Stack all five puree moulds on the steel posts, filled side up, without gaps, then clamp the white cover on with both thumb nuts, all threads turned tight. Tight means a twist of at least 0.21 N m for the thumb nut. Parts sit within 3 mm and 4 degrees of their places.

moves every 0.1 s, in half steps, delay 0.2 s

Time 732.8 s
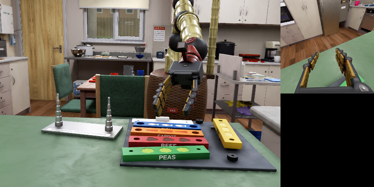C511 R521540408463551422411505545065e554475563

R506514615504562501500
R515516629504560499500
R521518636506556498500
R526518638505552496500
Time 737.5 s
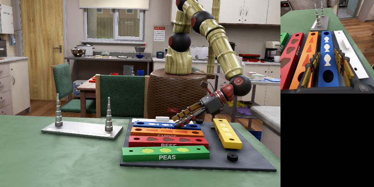C511 R542578496419558508510500600055e576473571

R499478504
R499454502
R498420501
R495402504
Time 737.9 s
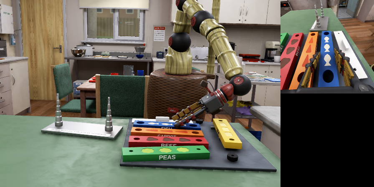C511 R542577496419558508509500600055e576473571

R490386503
R484380503
R469384501500502500500
R452398499
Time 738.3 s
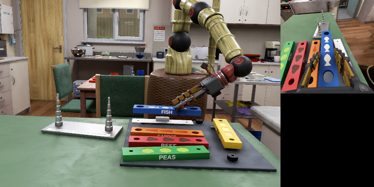C511 R541557497419558507509500600055e574462577

R425432499501504502500
R406464500501506502500
R413488500
R434490501
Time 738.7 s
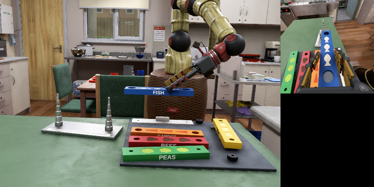C511 R529540496420559509511500599055e569451582

R463494502
R482498503
Re502456458
R496498501501500502500
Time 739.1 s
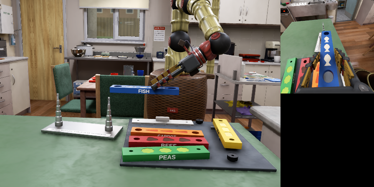C511 R518540495420559510513500599055e564450581

R499496502
hold
hold
hold
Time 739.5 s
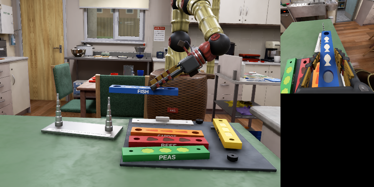C511 R517540495419558510513500599055e564451581

R478496502500502500500
R452496501
R421494500500504500500
R400494500498504501500
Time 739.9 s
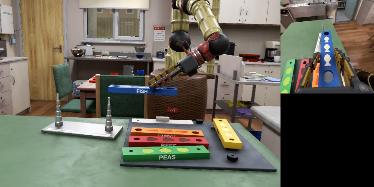C511 R515540495419558511513500599055e564451581

R385492500499504502500
R379492498499504502500
R377492499499504502500
R375492499498504501500
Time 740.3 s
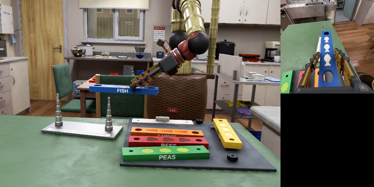C511 R495540494420558513516500599055e557450579

R379492498498504501500
R385492498501504502500
R406496498
R429498500499502502500
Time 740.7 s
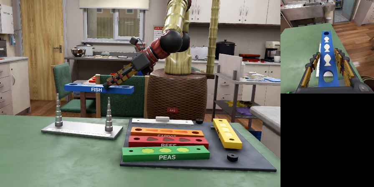C511 R470539493421559516520500598055e547451575

R459500502
R480500502
hold
hold
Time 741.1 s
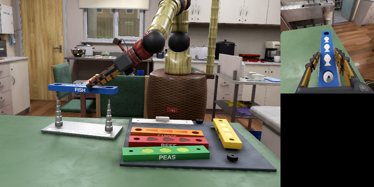C511 R457540492421558517521500598055e540453571

hold
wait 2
R503518503
R504540505500498500500
R504558505
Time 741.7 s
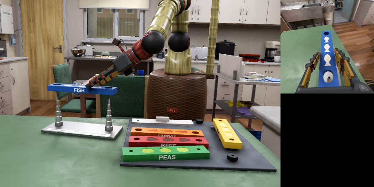C511 R457540492420558517521500598055e540454571

R501562504
R501564504
R501566504
R501564502
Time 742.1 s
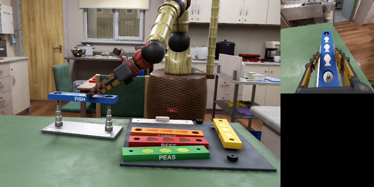C511 R457550492420558517520500598055e539458569

R501564502
R501560502
R501556502
R501544502
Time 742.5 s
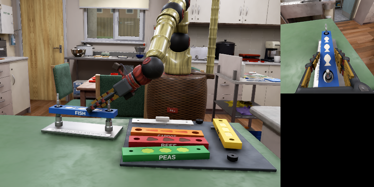C511 R457564492420558517520500598055e538466565

R501532502
R501524504
R501526504500500500500
R501512502
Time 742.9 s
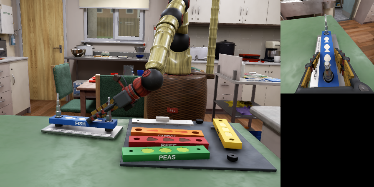C511 R457575492420558516520500598055e537473562

hold
R501498502
hold
hold
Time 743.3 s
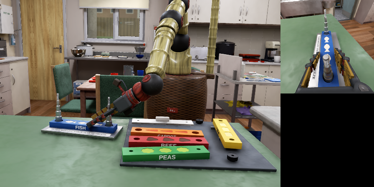C511 R457578492420558517520500598055e537474561

R501498502499500498511
hold
hold
hold
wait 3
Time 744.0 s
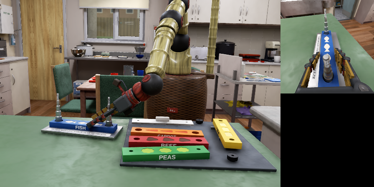C511 R457578492420558517520500598060e537474561

hold
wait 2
R501474502
R501444504
R501408502
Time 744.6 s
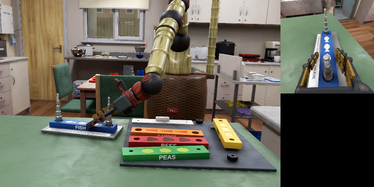C511 R457578492420558517520500598066e537473561

R501386504
R504370501
R518370499500500500500
R555398490500498500500
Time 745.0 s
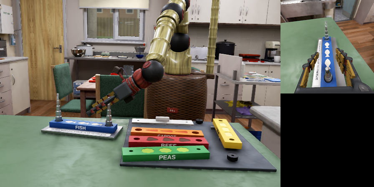C511 R457560492420558516520500598066e539460567

R595430483501496502500
R622466477502496501500
R632488474502496501500
R634500473501496502500
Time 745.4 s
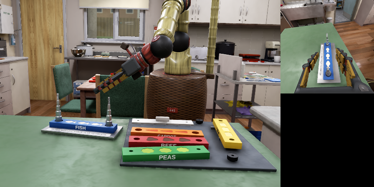C511 R467543490420558514518501598066e544451570

R633504476500494500500
R631514476500494500500
R629526477500494500500
R629536477500494500500
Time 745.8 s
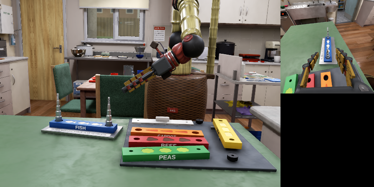C511 R494542486419557512515500599066e555450569

R626538476500494500500
R624542476500494500500
R617546478
R589552484499496498500
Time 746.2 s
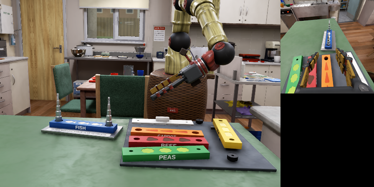C511 R520548481418556508510500599066e567454565

R560552491
R526540497
R510524499500498500500
hold
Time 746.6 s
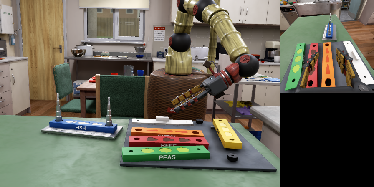C511 R540559477418556506508500600066e576462559

R499502504
hold
hold
hold
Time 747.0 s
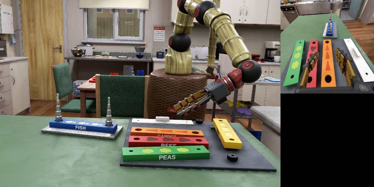C511 R540561477417556506507500600066e577463559

R499518502
R499542502499500498500
R497564503
R498568501
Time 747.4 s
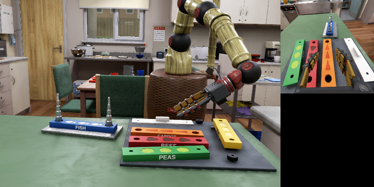C511 R540564477418556506507500600066e577464558

R497560505
R499542504
R499518502
hold
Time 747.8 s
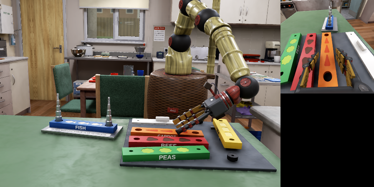C511 R540578477418557506507500600066e578473554

hold
R499496502499500498478
hold
R499496502
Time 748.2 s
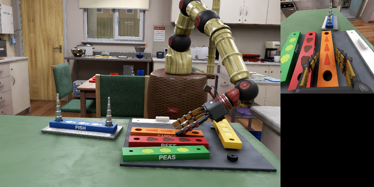C511 R540579477418557506507500600066e578474554

Re501528504
Re501528504
Re500524500
hold
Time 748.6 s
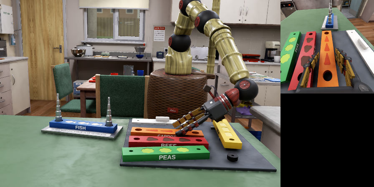C511 R540579477418557506507500600056e577475555

hold
Re501520498
Re501520498
Re501520498
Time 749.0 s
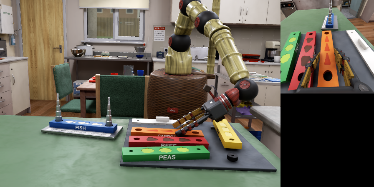C511 R540579477418557506507500600055e577474555

Re501520498
Re501520498
Re501518496
Re501518496
Re501520498
Re501518496
Re501518496
R499484502
R499462502
R499430502
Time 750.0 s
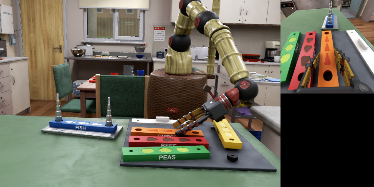C511 R540579477418557506507500600055e577474555

R499400502
R497380503
R493370504501502502500
R471380508e483448522
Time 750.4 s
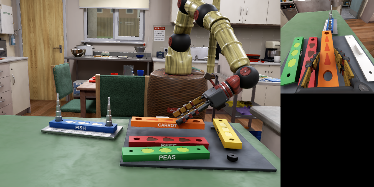C511 R540565477419558505506501600055e577466558

R436402515501504502500e469460524
R400436523501506502500
R381466526501506502500
R375484528501506502500
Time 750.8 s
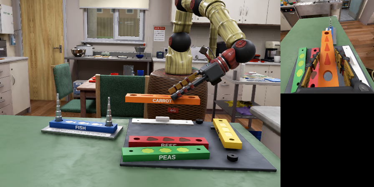C511 R529543479419558507509500600055e570451566

R375492528501506502500
R373492529499506502500
R373492529499506502500e448506501
R373492529e448508501
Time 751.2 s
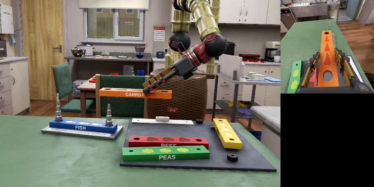C511 R503541484419558510513500599055e559448569

R375492528501504502500e447510497
R375490528501506502500e448508494
R377492528501506502500
R390494524499504502500
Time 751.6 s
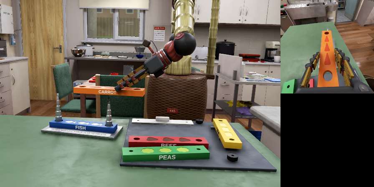C511 R478540489420558514517500599055e549448570

R412492519499504502500
R439496514
R467500508
R488500503
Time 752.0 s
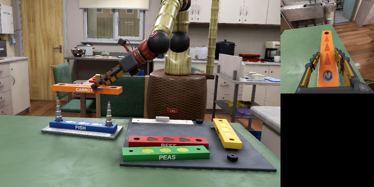C511 R460540492420558516519500598055e542448570

hold
R501494502501500502500
R501496502
hold
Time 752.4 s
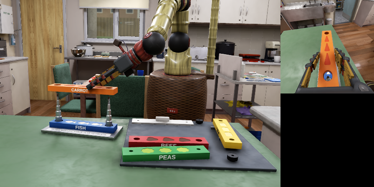C511 R457541492420558516519500598055e540449570

hold
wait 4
R502494501
hold
hold
